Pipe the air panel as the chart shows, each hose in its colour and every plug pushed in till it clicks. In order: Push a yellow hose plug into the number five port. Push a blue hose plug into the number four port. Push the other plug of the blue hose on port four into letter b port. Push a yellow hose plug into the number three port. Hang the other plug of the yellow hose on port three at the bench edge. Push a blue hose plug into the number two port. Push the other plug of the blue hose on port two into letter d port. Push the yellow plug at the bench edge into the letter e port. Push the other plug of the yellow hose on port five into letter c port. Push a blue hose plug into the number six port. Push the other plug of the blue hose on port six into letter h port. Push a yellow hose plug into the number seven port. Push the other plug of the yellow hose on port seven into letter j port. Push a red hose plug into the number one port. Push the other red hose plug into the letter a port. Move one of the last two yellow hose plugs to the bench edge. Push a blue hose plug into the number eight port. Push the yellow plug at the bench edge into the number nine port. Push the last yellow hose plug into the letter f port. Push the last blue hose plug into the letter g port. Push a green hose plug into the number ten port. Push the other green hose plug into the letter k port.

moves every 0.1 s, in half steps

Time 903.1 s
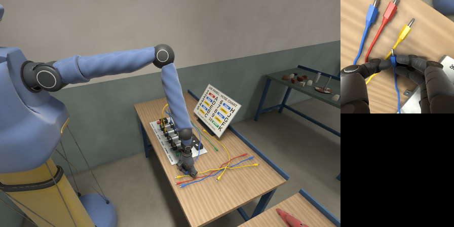C534 R523747436501600500427501569008t500476658i515507660m485506660e487559468

hold
Rt500506499i500496499
hold
hold
hold
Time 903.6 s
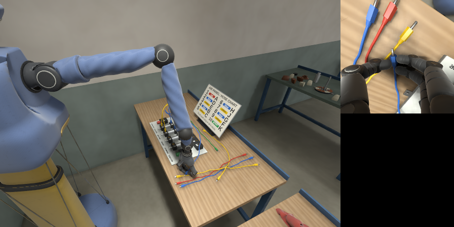C534 R523747436501600500427501569008t500476659i515507661m485506660e487559468

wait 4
R495500502
R495496502
R496490500
R496482500
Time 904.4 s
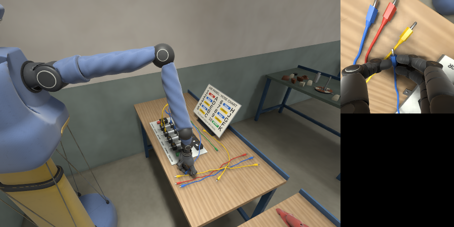C534 R522746436501600500427500569007t500477659i515507661m485506660e487558468

R497480501t500507498i500495498m500496499
hold
hold
hold
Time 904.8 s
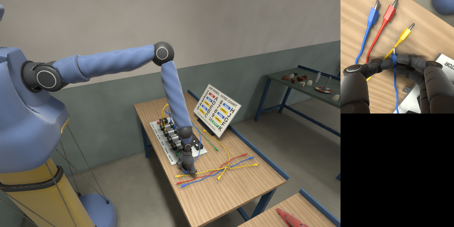C534 R522744436500600500427500569005t500479660i515507662m485505661e487556469

Rt500506497i500494496m500495497
R496494498
R494478495
R490460493t500508496i500493496m500494497
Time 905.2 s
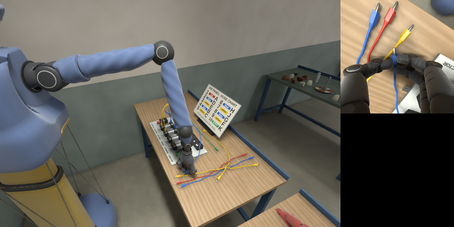C534 R522742435500600500427500569005t500479660i515507661m485505661e487555469

R478440494
R461428495500502500500
R433426502t500509495i500492495m500494496
R410438513499502502500
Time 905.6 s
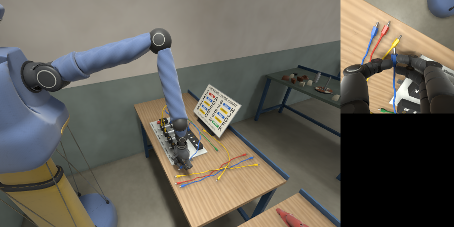C534 R512728435501600500428501569005t500479660i515507661m485505661e483542471

R392466527501504503500t500510494i500491495m500493495e486460516
R389498538501504503500
R395530545499504502500
R403552547t500511494m500492496
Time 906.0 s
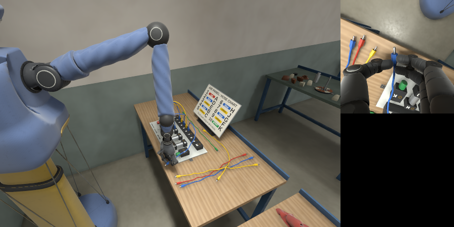C534 R490729444500600500430500571004t500479660i515507661m485505660e481536473

R407568542502502501500
R412572532502504501500
R423566513
R438552495
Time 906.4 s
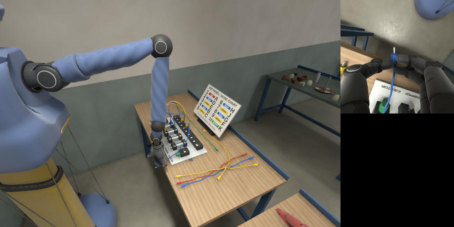C534 R475743449500600500431500573004t500479660i515507661m485504661e485548471

R455534483
R468518483
R482506487
R494500495
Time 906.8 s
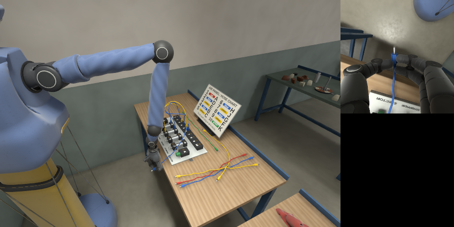C534 R468748446500600501431500573004t500479660i515507661m485504661e486555470

hold
hold
Rt500508496i500493496m500495497
Rt500502499i500498499m500498499
Rt500499500i500501500m500501500
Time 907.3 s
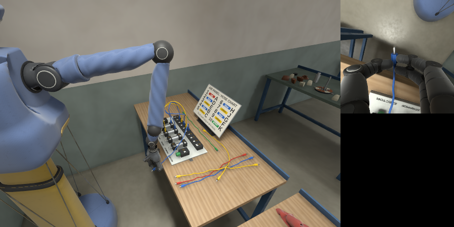C534 R468748446500600500431500573004t500479660i515507662m485504661e486555470

Rt500497500i500503500m500503500
Rt500496500i500504500m500504500
Rt500496500i500505500m500506500
Rt500490500i500516499m500518500
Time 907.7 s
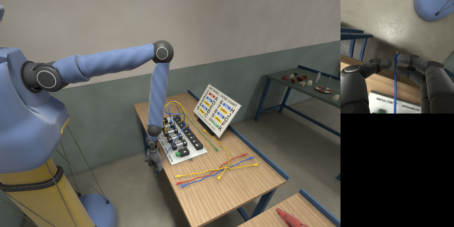C534 R468748446500600500431500573012t500475660i515511662m485508661e486555470

Rt500493500i500516499m500518500
Rt500498499i500512499
Rt500504499
hold
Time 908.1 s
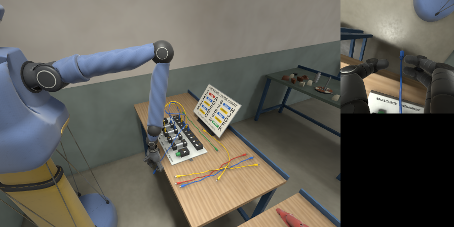C534 R468748446500600500431500573033t500470659i515526661m485526661e486555470

hold
hold
hold
hold
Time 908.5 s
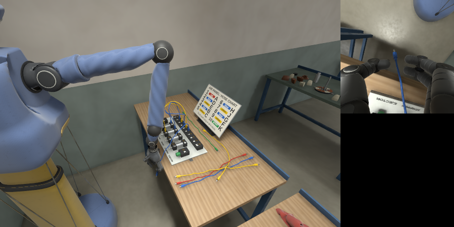C534 R468748446500600500431500573031t500473659i515526661m485526661e486555470

Ri500499500
hold
hold
R498496499
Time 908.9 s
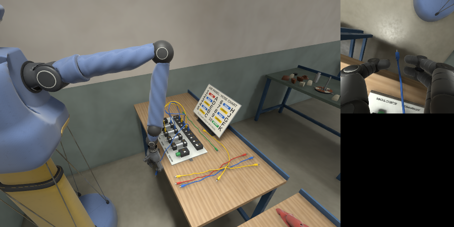C534 R468748446500600500431500573031t500473659i515525660m485526661e486555470

R497486501
R496472505
R492460516
R491458529
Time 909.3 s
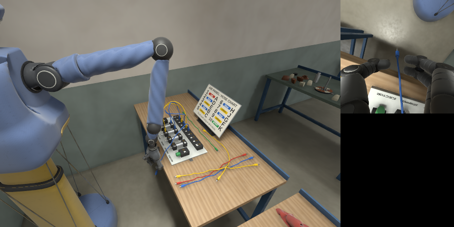C534 R468743448500600500431500573031t500473659i515525660m485526661e485550471

R492468540
R496480547
R499488539
R500492529
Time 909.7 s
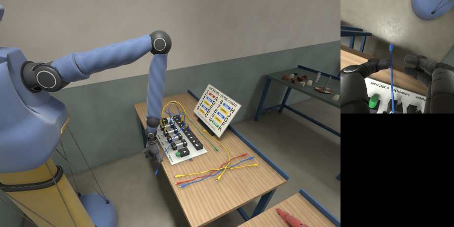C534 R467739456500600500431500573031t500473659i515525660m485526661e484544472

hold
R498498504
hold
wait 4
R490502484
